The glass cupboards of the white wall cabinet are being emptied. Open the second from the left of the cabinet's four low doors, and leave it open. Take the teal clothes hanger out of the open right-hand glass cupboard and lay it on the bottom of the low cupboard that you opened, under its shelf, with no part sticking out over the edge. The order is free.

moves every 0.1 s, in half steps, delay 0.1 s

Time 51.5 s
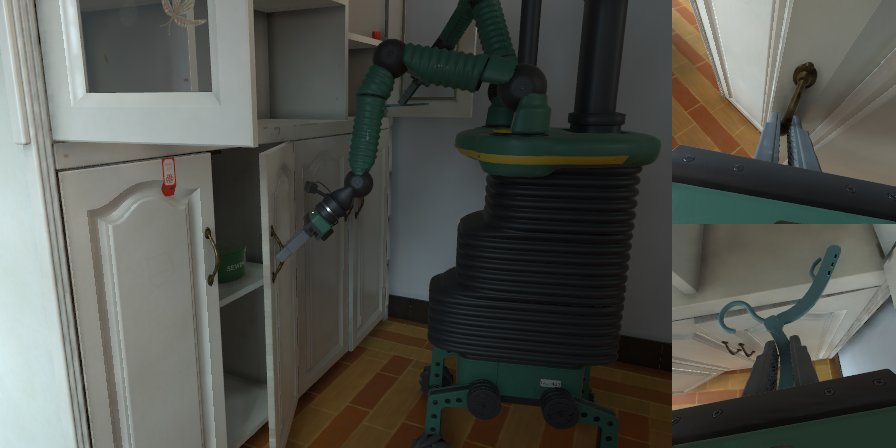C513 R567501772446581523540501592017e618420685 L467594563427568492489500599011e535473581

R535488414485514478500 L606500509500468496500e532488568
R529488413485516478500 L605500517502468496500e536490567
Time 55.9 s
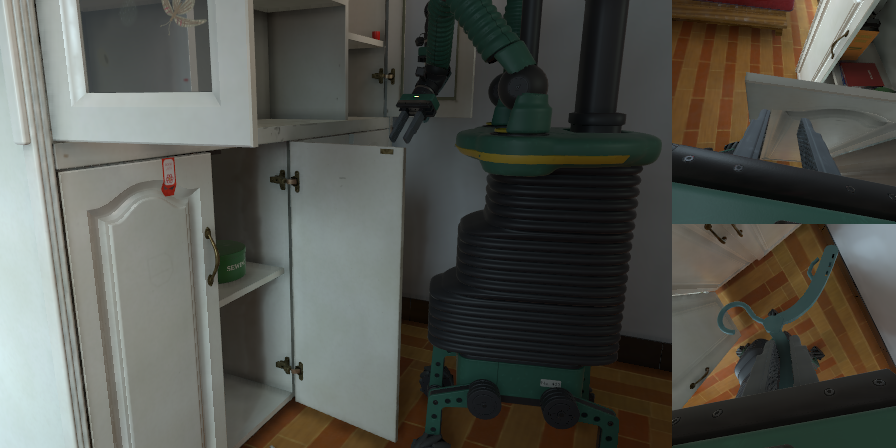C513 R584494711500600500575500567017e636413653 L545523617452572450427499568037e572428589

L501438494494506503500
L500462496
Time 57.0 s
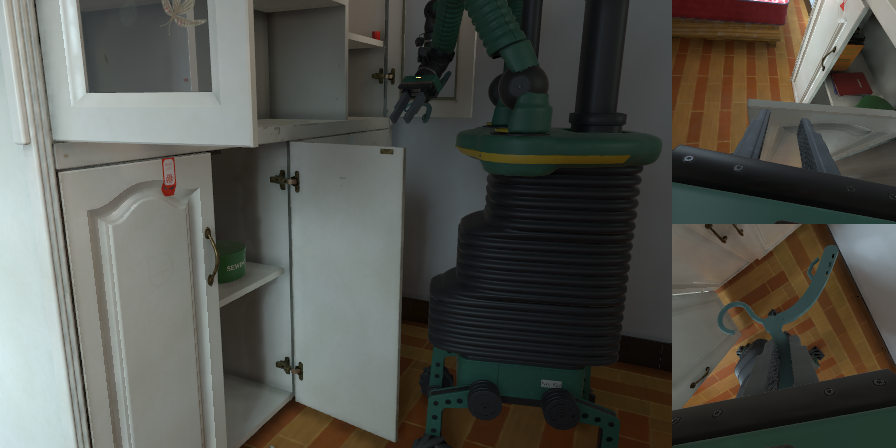C513 R584494710500600499574501567017e635413652 L544511615450569449429501570037e579423583

B497539511
B496547513
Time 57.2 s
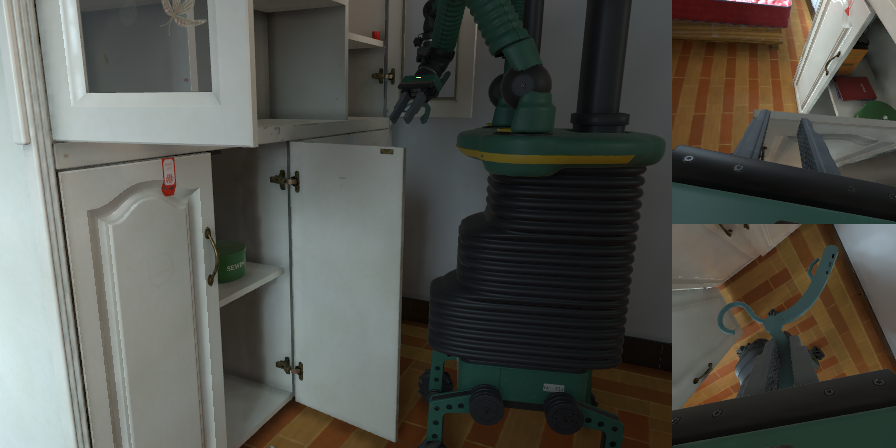C513 R580494699500600499573501568017e633413641 L543511604451569448428501569037e578422571

B496554515
B495559517
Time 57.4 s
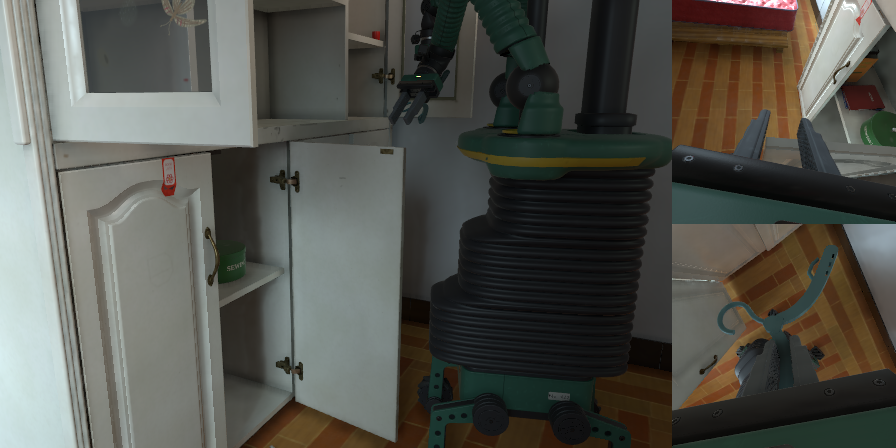C513 R577494689500600500572500569017e632413635 L541511593451570447426500568037e578422564

B494562518
B494564519
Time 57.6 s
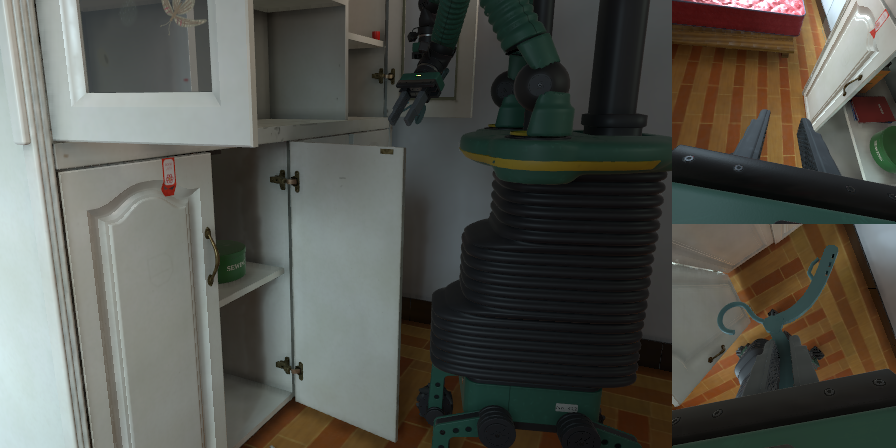C513 R573494673500600500570500571017e629413622 L539511576453570446425500566037e577422550

B494565519
L502498500 B495563518
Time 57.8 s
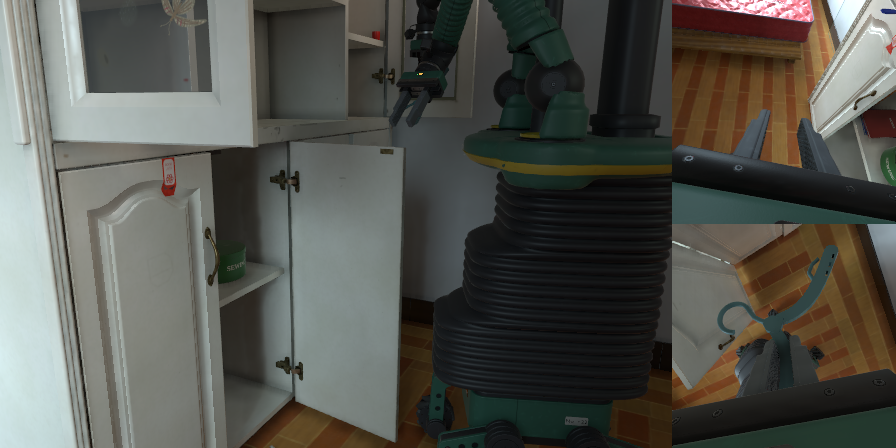C513 R568494653500600500567500574017e625413601 L538511555455570444422500563037e576422527

B495559517
B495553515
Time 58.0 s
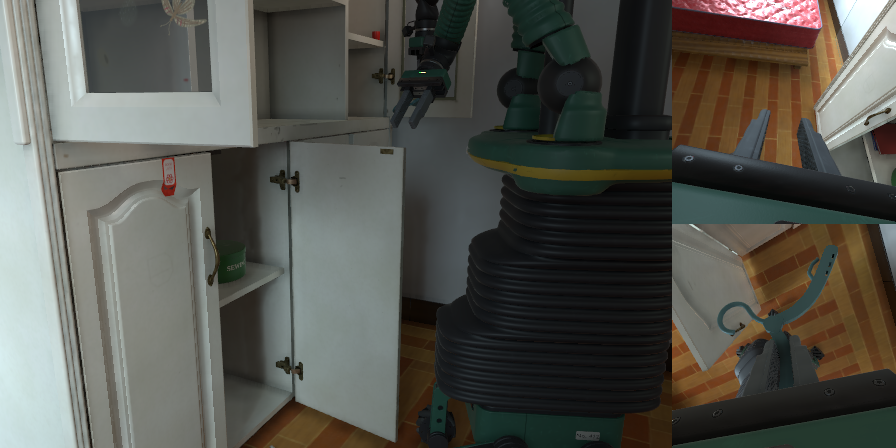C513 R565493641500600500566500575017e624413594 L537511543456570443421500561037e576423519

B496545513
B497536511
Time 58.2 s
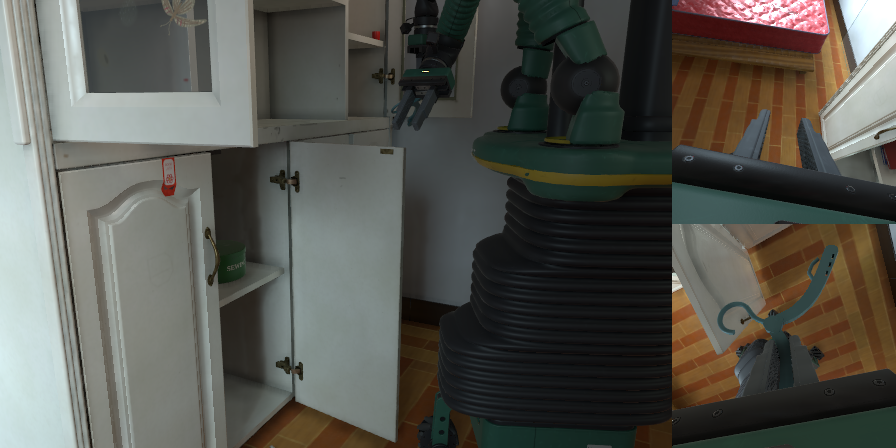C513 R563493628500600500564500577017e622413582 L537512529457570443420500560037e576423506

B498527508
B499516505
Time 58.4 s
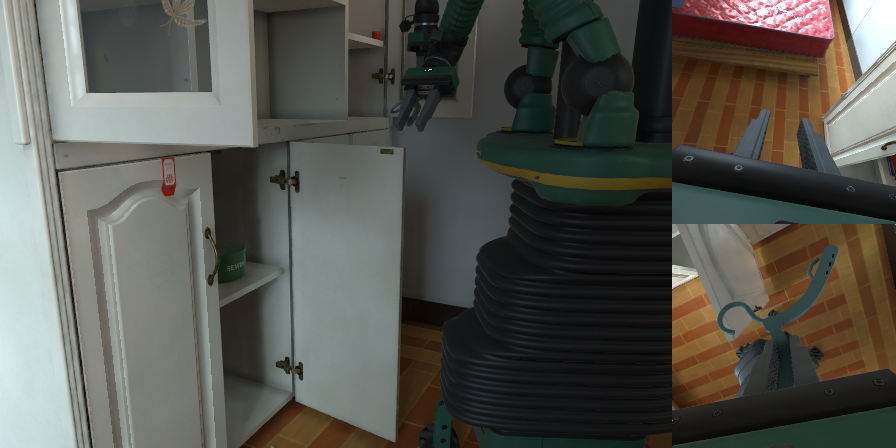C513 R561493620500600500563500578017e621413574 L537511520458570442419500558037e576423497

B501506502
B508502503
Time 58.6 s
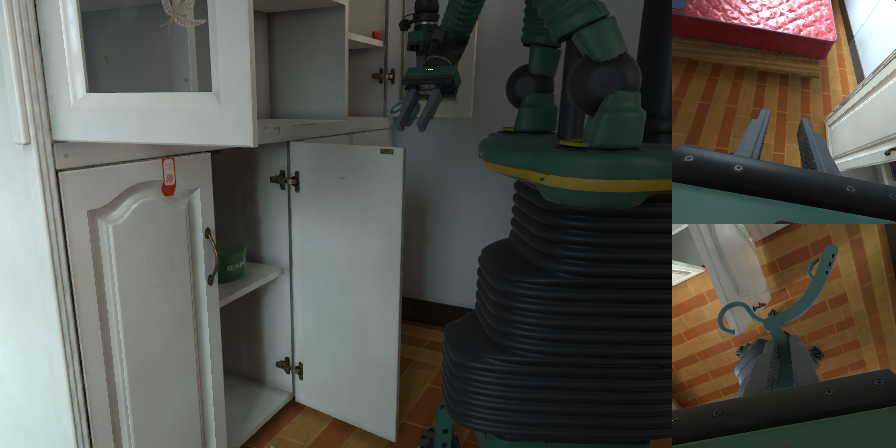C513 R561493616500600500562500578017e621413570 L537512517459570442419500558037e576423493

B518503506
B530505510
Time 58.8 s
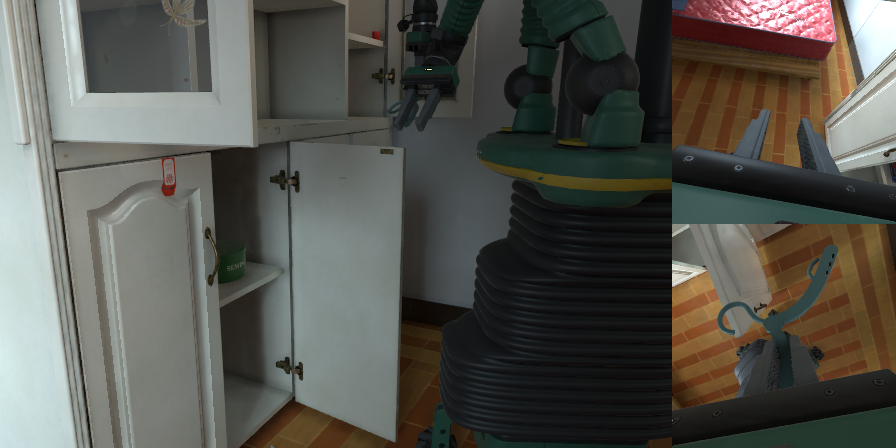C513 R559494617500600500562501578017e619413570 L536511517459569441418500558037e575423492

B540508514
B549510516
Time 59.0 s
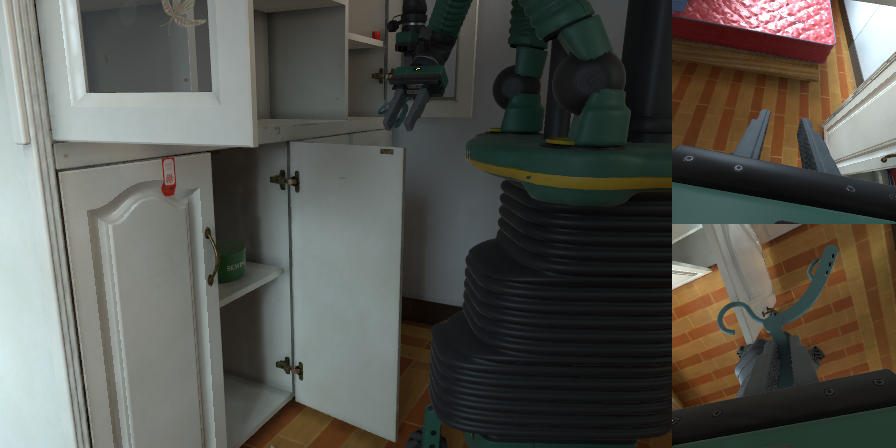C513 R550494616500600499561501579017e612413569 L528511515460569440417500556037e569423491

B555511519
B560512521
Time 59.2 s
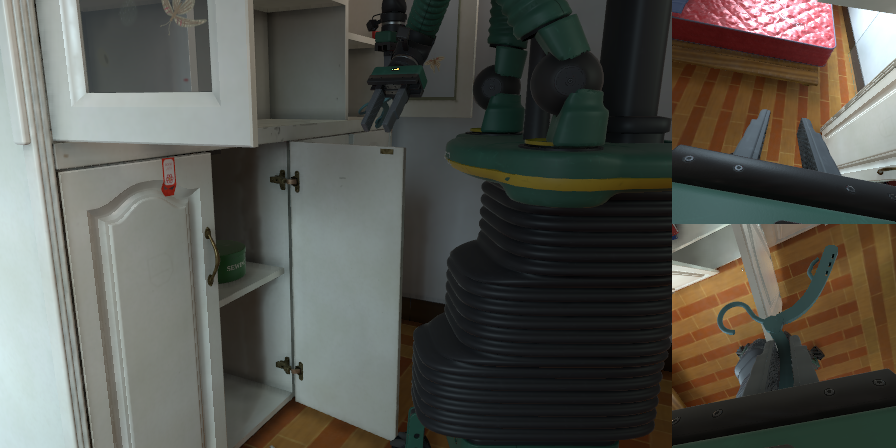C513 R535494611500600500559500581017e601413567 L516511510461570439416500554037e560423487

B562513522
B562512521
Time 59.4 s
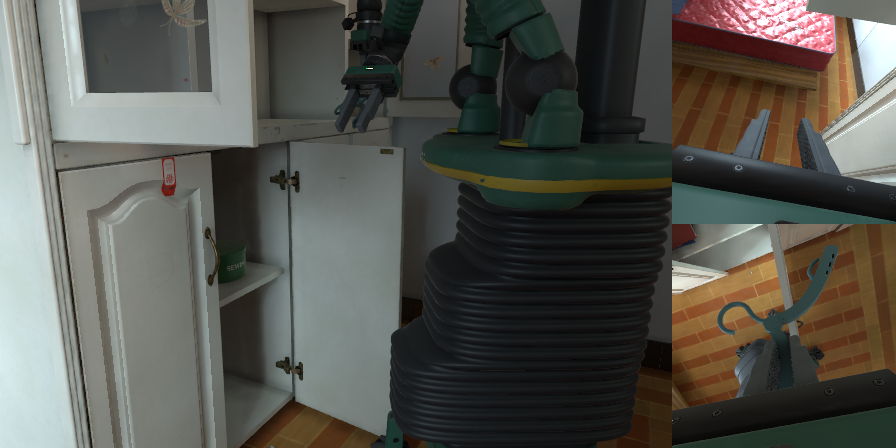C513 R518494606500600500556500583017e586413564 L503511505464570438414500551037e547423483

B560512521
B556511520
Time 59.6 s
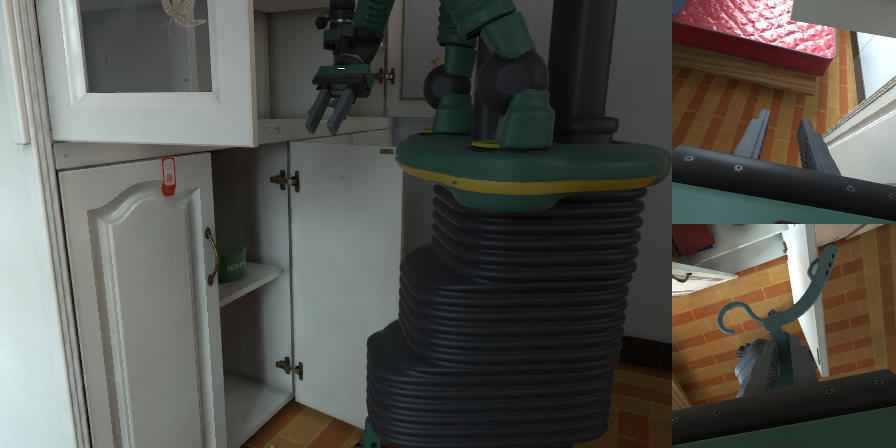C513 R497494599500600500552500585017e563413559 L486512497466570437412500547037e529423476

B549510517
B541508514
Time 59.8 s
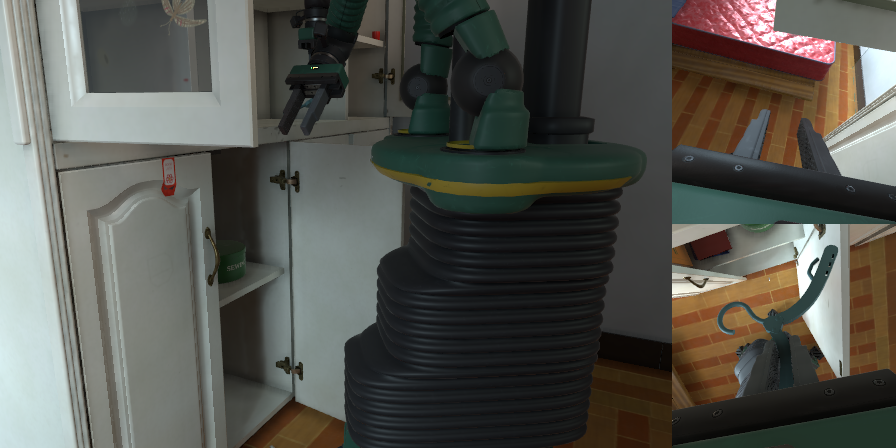C513 R486494595501600500550500586017e557413557 L478512493468570436411500545037e523423474

B531506511
B520504507
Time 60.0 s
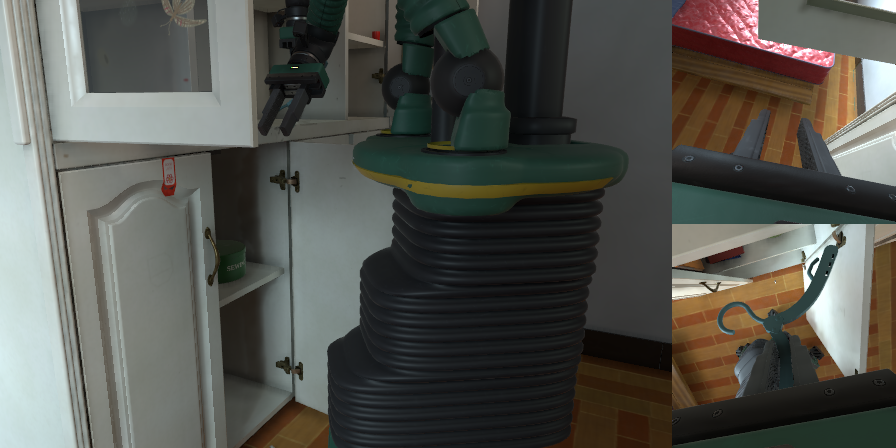C513 R476494591501600500549500587017e546413554 L470512489469570435410500544037e515423471

B509502503
hold
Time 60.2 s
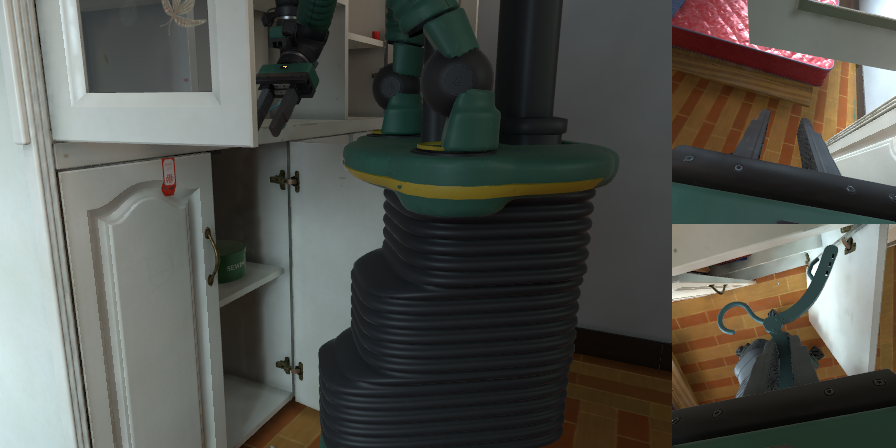C513 R472494589501600500548500588017e541413553 L466512487470570435410501543037e511423469

hold
hold
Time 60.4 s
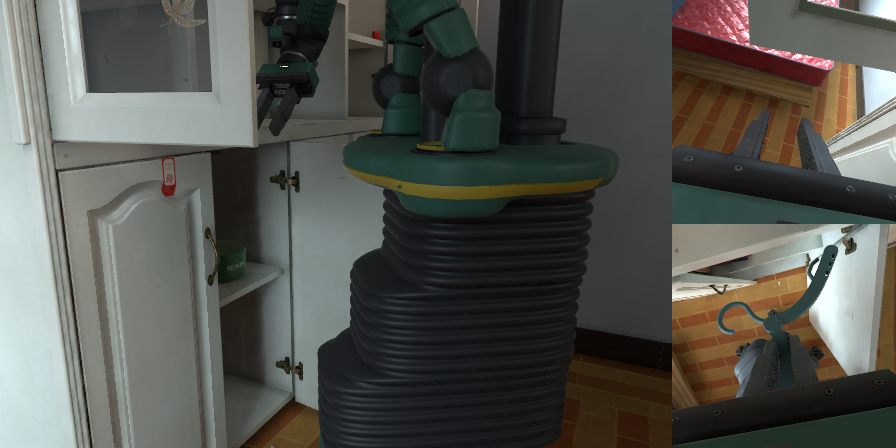C513 R473494589500600500548500588017e540413552 L467511487469570435410500543037e510423469

hold
hold
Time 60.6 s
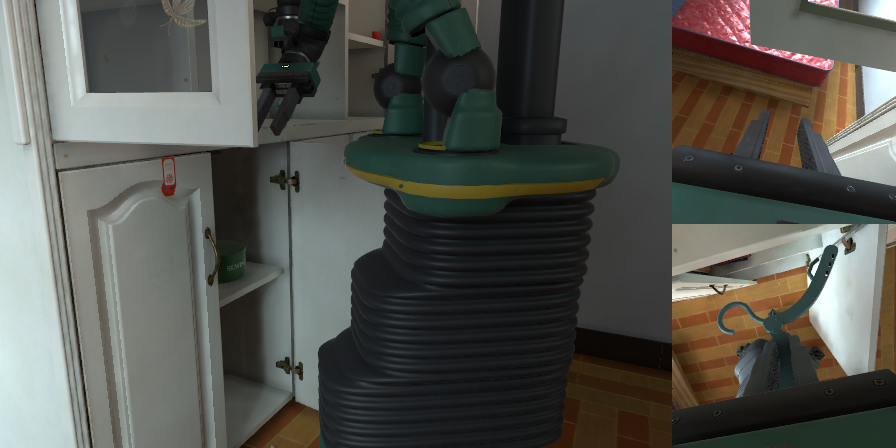C513 R473494590500600500548500588017e540413552 L467511487469570435410500543037e510423469

hold
hold
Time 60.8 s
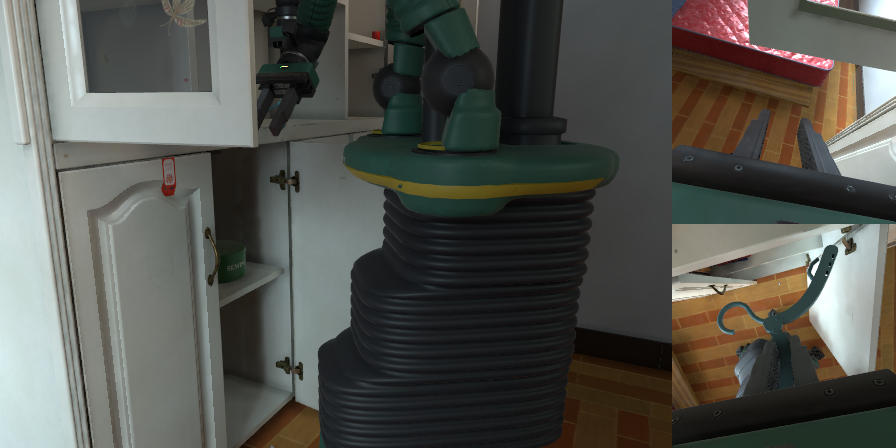C513 R473494590500600500548500588017e540413552 L467512487470570435410500543037e510423469

hold
hold
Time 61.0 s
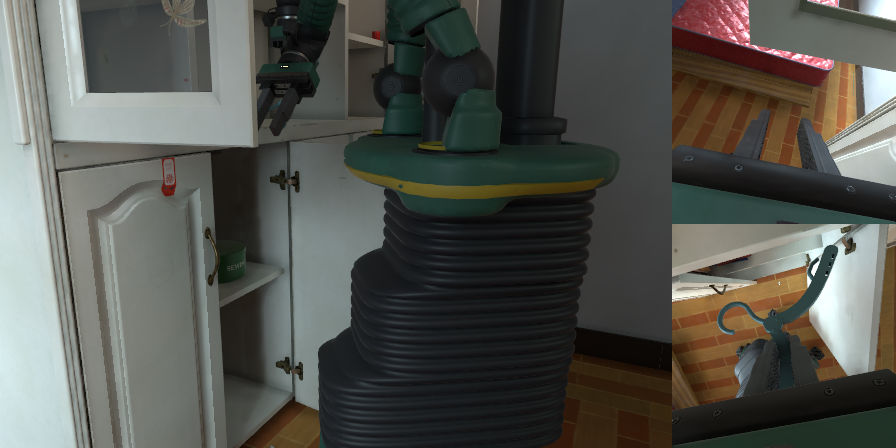C513 R473494590500600500548500588017e540413552 L467511487469570435410500543037e510423469

hold
R502500498 L502500498
R502504498e500508500 L502506498e500510500
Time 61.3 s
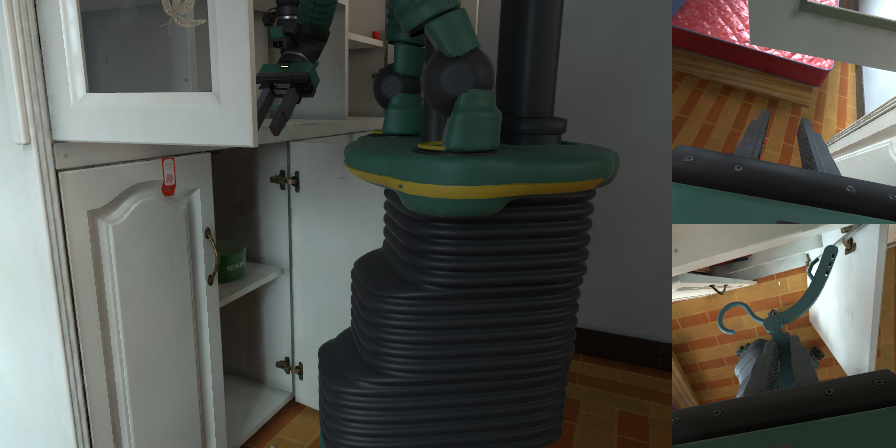C513 R473494590500600500548500588017e540413552 L467512487469570435410500543037e510423469

R502512498e500518500 L502514498e500518500
R502518498e500524500 L502520498e500524500
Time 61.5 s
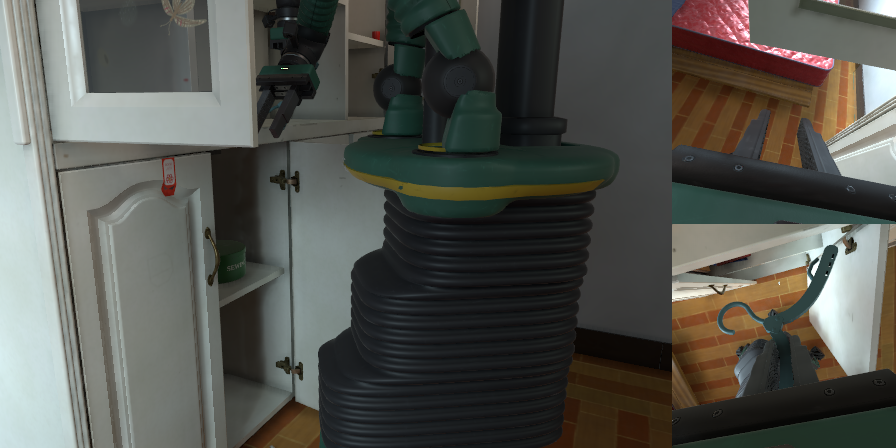C513 R473495590500600500548500588017e540413552 L467513487469570435410500543037e510423469

R502524498e500528500 L502524498e500528500
R502530498e500534500 L502530498e500534500
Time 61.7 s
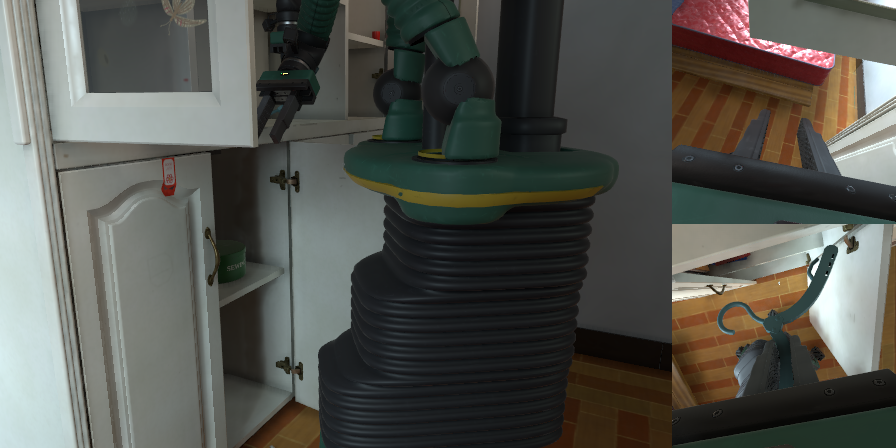C513 R473498590500600500548500588017e540416552 L467515487469570435410500543037e510426469

R502538498e500540500 L502538498e500540500
R502544498e498542500 L502544498e498544502
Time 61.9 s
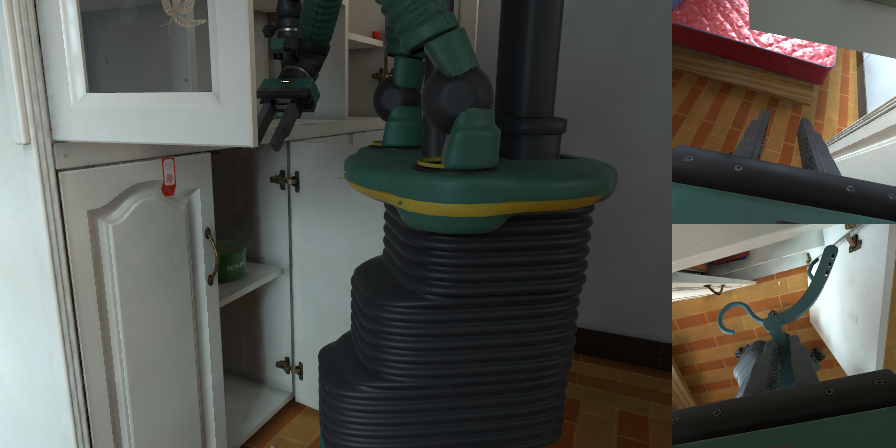C513 R473502590500600500548500588017e540419552 L467519487469570435410500543037e510430469

R502548498e498542502 L502548498e494546503
R502544498e498542502 L502546498e496544501
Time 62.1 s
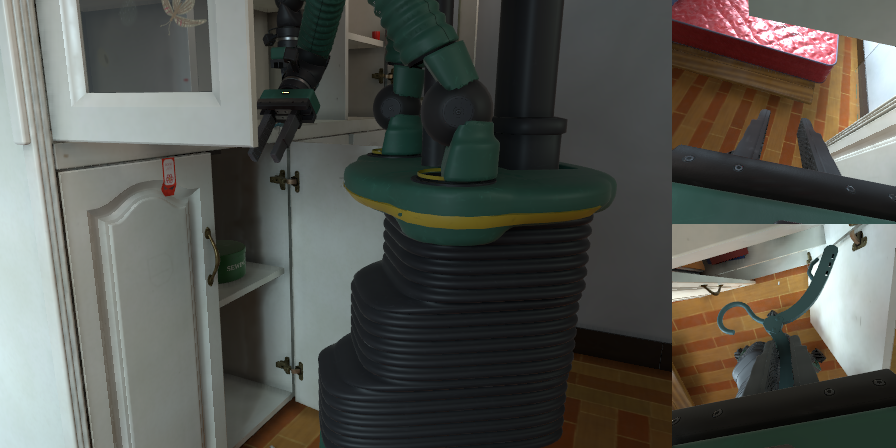C513 R473507590500600500548500588017e540424552 L467525487469570435410500543037e510434469

R502540498e500542500 L502542498e498544502
R502540498e500542500 L502542498e498544500
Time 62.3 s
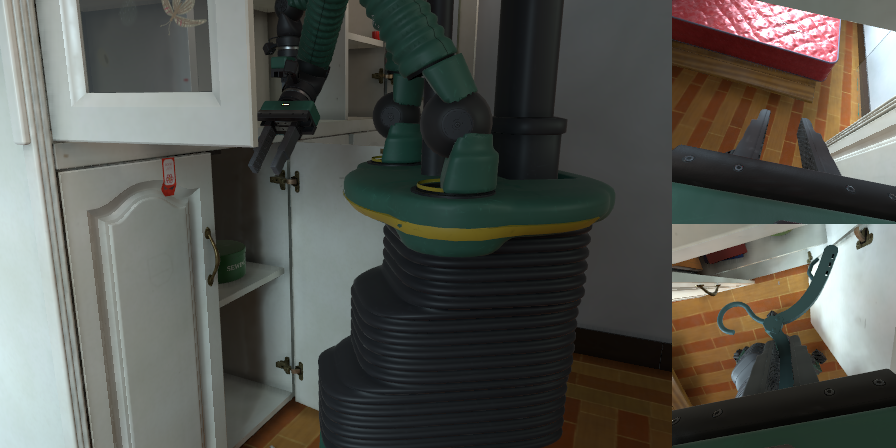C513 R473513590500600500548500588017e540431553 L467531487469570435410500543037e509441469

R502540498e500542500 L502540498e498542500
R502538498e500542500 L502540498e500542500
